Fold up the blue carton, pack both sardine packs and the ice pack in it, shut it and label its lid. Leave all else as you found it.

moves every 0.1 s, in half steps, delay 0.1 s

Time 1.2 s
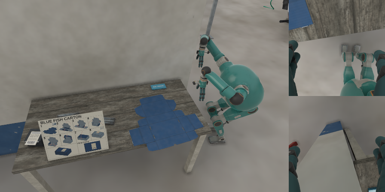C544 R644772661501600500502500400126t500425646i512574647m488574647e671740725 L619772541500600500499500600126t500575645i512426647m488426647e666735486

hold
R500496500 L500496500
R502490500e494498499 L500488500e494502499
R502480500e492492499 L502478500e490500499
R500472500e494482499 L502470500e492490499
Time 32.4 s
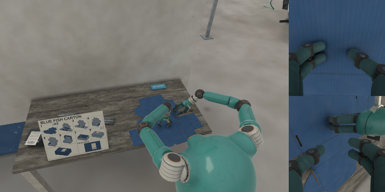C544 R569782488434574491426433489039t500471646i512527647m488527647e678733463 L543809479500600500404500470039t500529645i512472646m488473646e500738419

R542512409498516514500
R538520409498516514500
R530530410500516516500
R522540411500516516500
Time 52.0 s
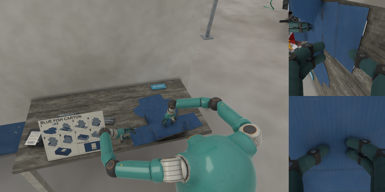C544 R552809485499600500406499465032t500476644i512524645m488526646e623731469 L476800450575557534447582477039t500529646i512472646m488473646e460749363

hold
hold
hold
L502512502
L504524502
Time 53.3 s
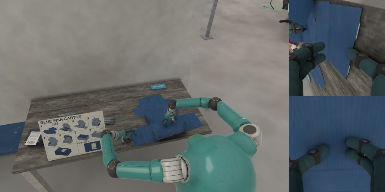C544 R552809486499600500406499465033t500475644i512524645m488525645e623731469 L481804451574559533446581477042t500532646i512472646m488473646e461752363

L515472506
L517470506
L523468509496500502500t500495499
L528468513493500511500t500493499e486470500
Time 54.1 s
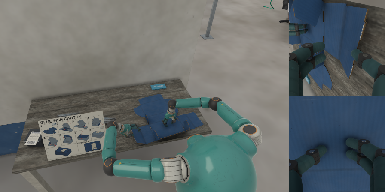C544 R553809486500600501406500465033t500473645i512523645m488524645e623730469 L488792453561574528432567470044t500533646i512472646m488473646e457741363

L549486520489500523500t500489499
L544490517488500521500t500491499
L507498505495500509500
L467504490503500494500
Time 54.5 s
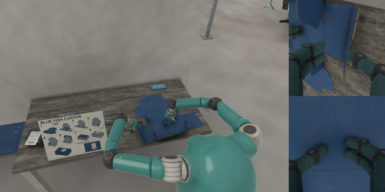C544 R553809486500600500406500465034t500473644i512523645m488524645e622730469 L493789455549585521423553466033t500523644i512472646m488473646e456736368

L446514482507500487500t500503501
L444528482507500487500t500506501
L454544485505500489500t500506501
L467552490503500492500e505522493
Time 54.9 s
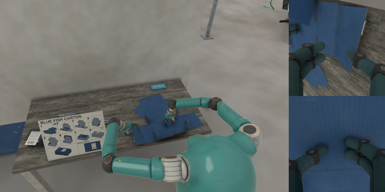C544 R553809486500600501406500465033t500473644i512523645m488524645e623730469 L482794452556579525428562468037t500527645i512472646m488473646e456739363

L481560494501500494500t500502500e508524501
L494560501
L500538502t500501500
L500514502
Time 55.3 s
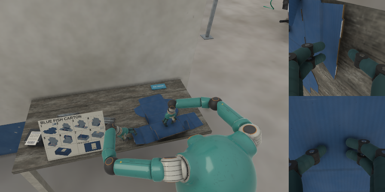C544 R553809486500600501406500465034t500473644i512523645m488524645e623730469 L480805451559577526430564469039t500528645i512472646m488473646e458744364

hold
hold
L519496508
L538494514
L546496517
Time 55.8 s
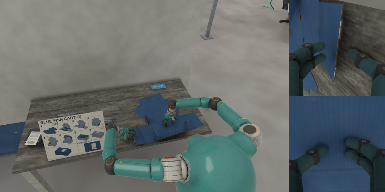C544 R553809486500600501406500465033t500473644i512523645m488524645e623730469 L483804452559577526430564469039t500529645i512472646m488473646e458745364

L546500517
L546500517500502500500
L548500516502504500500
L548500514500504500500
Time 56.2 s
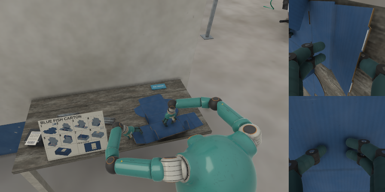C544 R553809486500600501406500465033t500473644i512523645m488524645e622730469 L494804455559577525429564470040t500529645i512472646m488473646e460746367

L546496513500504498500
L540478511500504498500e502490516
L533460510500504498500
L532450512502504498500t500498500
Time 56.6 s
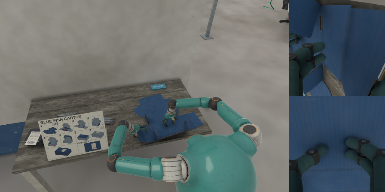C544 R553809486500600501406500465034t500473644i512523645m488524645e622730469 L502801457560577524429564472042t500531646i512472646m488473646e460744370

L534454514t500496500
L540456515500502498500
L546460517498502500500t500495499
L550468518498502504500
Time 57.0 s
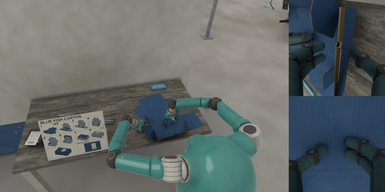C544 R553809486500600501406500465033t500473644i512523645m488524645e622730469 L509790460560576523428564473041t500530646i512472646m488473646e460742374

L553476520497500508500t500496499
L551484520494500515500
L548492518490500521500
L548500518489500525500
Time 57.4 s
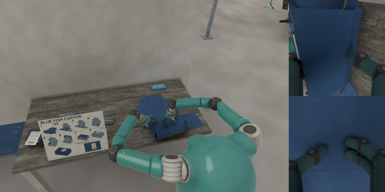C544 R553809486500600501406500465033t500473644i512523645m488524645e622730469 L520786464553583520422556472039t500529645i512472646m488473646e463738384

L548504518489500527500
L546508517489500527500e534476564
L538510514493500523500
L494498497500500500500
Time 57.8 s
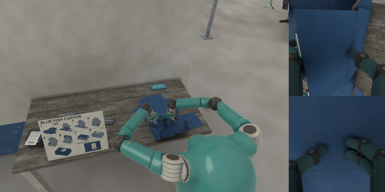C544 R553809486500600501406500465033t500473644i512523645m488524645e622730469 L530787467532594513412535468041t500530646i512472646m488472646e470734397

L443484477507500477500
L411482460511500471500
R506512499 L406488451511500471500
R531484508496502504500e540482511 L418494437509500475500t500500501
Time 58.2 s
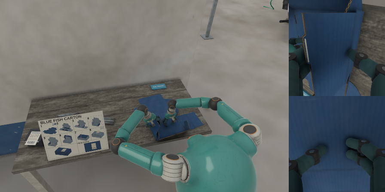C544 R553809486500600501406500465033t500473644i512523645m488524645e623730469 L517784461547587518419550470037t500527645i512472646m488472646e460735378

R556454518495504511500 L437498425508500481500t500502500
R561442525493504523500t500498501i500502501 L468498413505502489500
R557460522488502532500m500501500 L499502403t500502500
R553474522486500534500i500501500 L527506404498502500500e483466423
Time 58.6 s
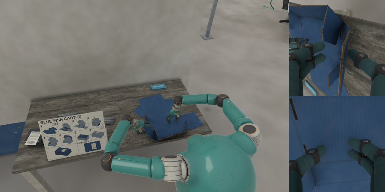C544 R563800489488599496406487467038t500472645i512527647m488527647e643726472 L507783444557579522425561473039t500528645i512472646m488472646e453732356

R547480525486498536500 L546510412496502502500
R549484522486498536500 L566516432495504507500
R553484522486500536500 L577516455495504509500
R559486523486500536500 L554512476497502506500
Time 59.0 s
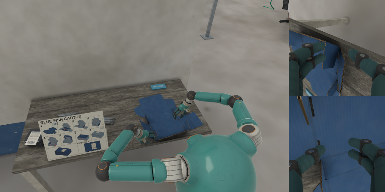C544 R574794494462592487414460469040t500471646i512528646m488528647e664729469 L518785427554582519423558473040t500529645i512472646m488472646e452728350

R563488525486500536500 L519506494
R567488524486500536500
R569488524486500536500e557522467 L498502500
R569488522488500536500e547522470
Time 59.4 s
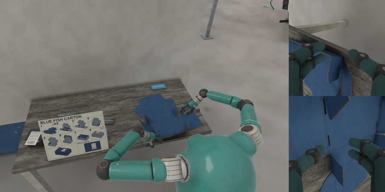C544 R589790500437574478430433476040t500471646i512528646m488528647e678734462 L523786425553583518421556473040t500529645i512472646m488472646e452729351

R563490521488500534500e533526474
R540498511492500521500e516520486
hold
hold
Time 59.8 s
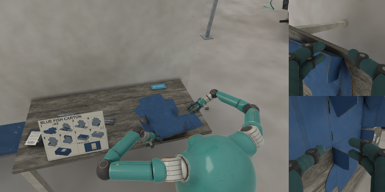C544 R598788503425562474442421480040t500471646i512528646m488528647e683737459 L523786425553583518422556473040t500529645i512472646m488472646e452729351

R498502498500500500500
hold
hold
L502500500
R500502498 L502500498
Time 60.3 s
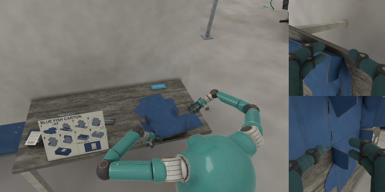C544 R597788503425561474442421479040t500471646i512528646m488528647e683737459 L523786425553583518422556473040t500529645i512472646m488472646e452729351

hold
hold
hold
R495502507486506500500t500492500i500508500m500508500 L542516511497500508500t500509500i500492500m500491500
R489504511472514499500t500489500i500511500m500511500 L583530522494500515500t500517500i500483500m500483500
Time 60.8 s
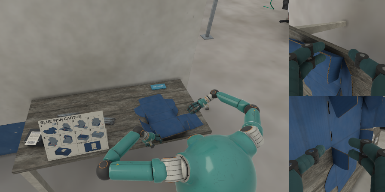C544 R597788503425561474442421481040t500471646i512528646m488528647e682738459 L523786425552584518421555473040t500529645i512472646m488472646e453731354

R488506516468518498500 L600534529494498517500t500524500i500476500m500475500
R487504514468518498500m500506500 L598534529494498517500t500527500i500473500m500473500
R487502512470518500500 L598534525494498519500t500519500
R487504512470520500500 L598534527494498519500
